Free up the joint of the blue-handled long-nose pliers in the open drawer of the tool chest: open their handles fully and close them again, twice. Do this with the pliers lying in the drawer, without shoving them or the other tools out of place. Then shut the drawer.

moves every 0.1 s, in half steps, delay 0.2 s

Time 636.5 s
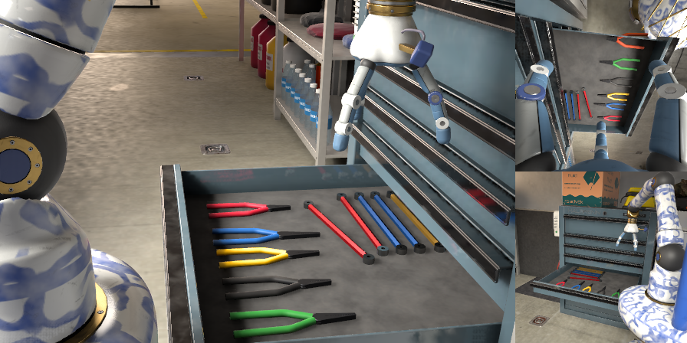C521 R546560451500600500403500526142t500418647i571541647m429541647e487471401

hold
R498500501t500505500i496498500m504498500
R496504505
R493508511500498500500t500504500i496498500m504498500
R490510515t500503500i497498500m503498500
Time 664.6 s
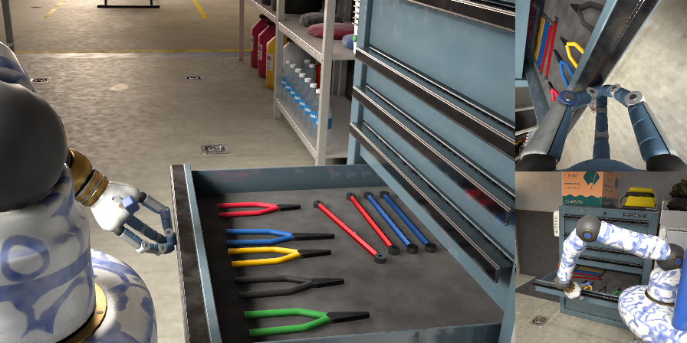C521 R469628496574566513435575489000t500495645i506505647m494505647e408519446

R612500519t500508495i484490489m515490489
R619500519t500501498i493495495m507495495
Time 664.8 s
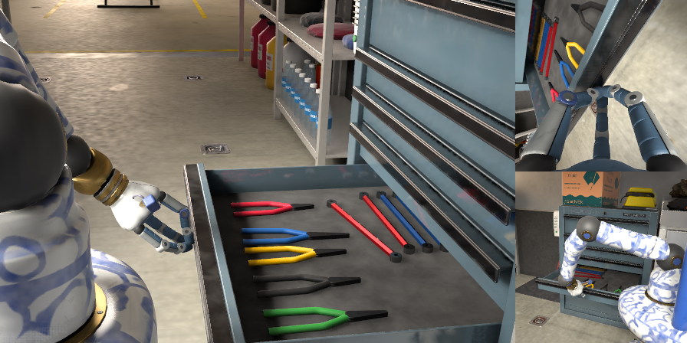C521 R478628497574566513435575489000t500497644i505505646m495505646e411519448

R619498519t500497500i497498498m503498498
R619498519i497498498m503498498
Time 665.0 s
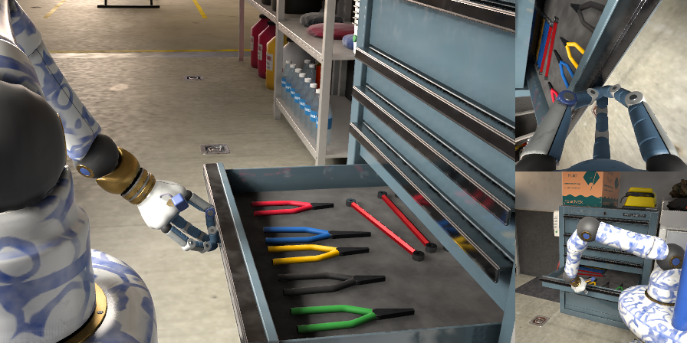C521 R489628499574566513435575489000t500496644i506505646m494505646e417521451

R617498518t500506496i486492491m513492491
R617498518t500515490i475486479m525485479
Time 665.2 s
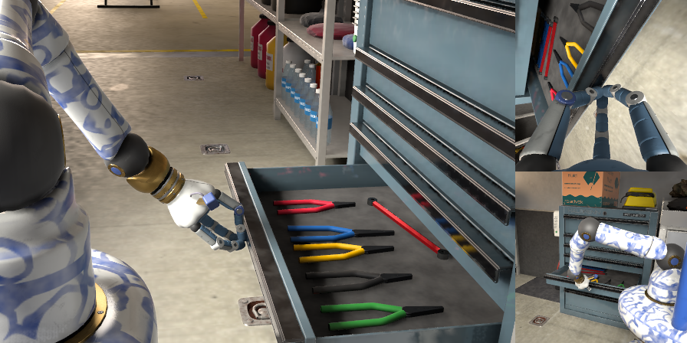C521 R501628501574566512435575489000t500495644i506506647m494506647e423522454

R619498519t500520485i470482471m530482471
R619498519t500517488i472484475m528484475
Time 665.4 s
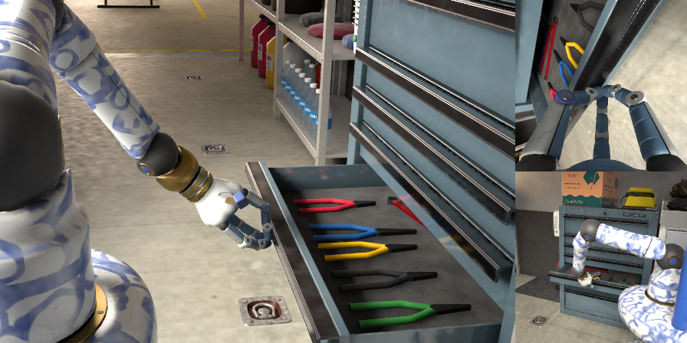C521 R513628503574566512435575489000t500496643i506505646m494505646e431524457

R619498519t500510493i479488483m521487483
R618498517t500492504i501500502m498500502
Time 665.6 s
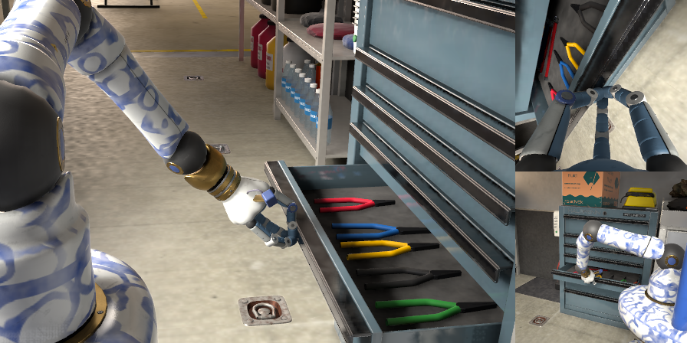C521 R525628505574566512435575489000t500498642i505506645m495506645e439526459

R617498518i500499502m499499502
R611498517t500494504i499498501m501498501
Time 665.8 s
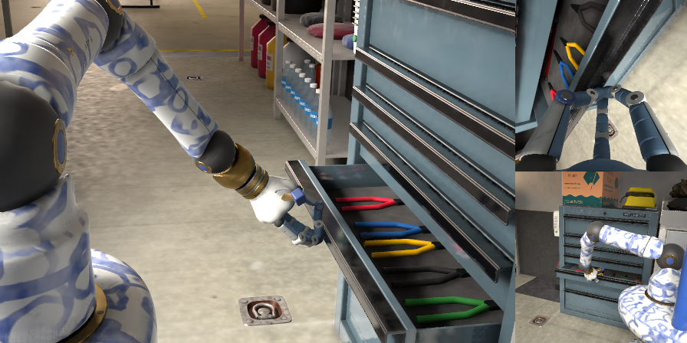C521 R537628508574566512435575489000t500497642i505506645m495506645e449527460

R604498517t500495504m503497500
R588496512t500497503i497497499m503497499
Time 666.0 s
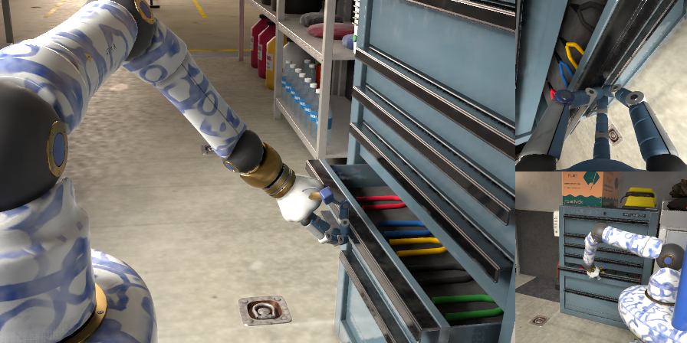C521 R548629509574566512435575489000t500495643i507506648m492506648e459530460

R570496510t500498503m503497499
R551498508t500500502
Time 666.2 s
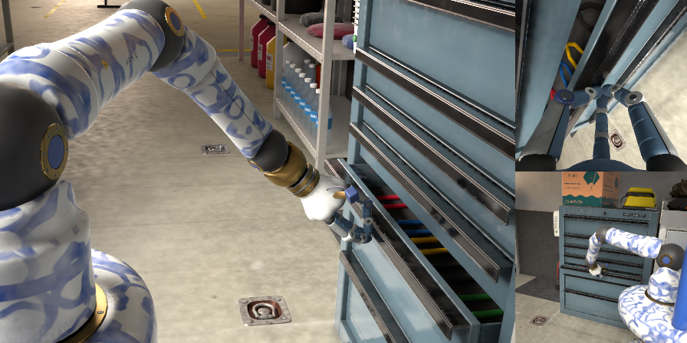C521 R556628511574566512435575489000t500495644i507506648m493506648e469533459

R535500505t500501502
R527498503t500504497i487492492m513492492
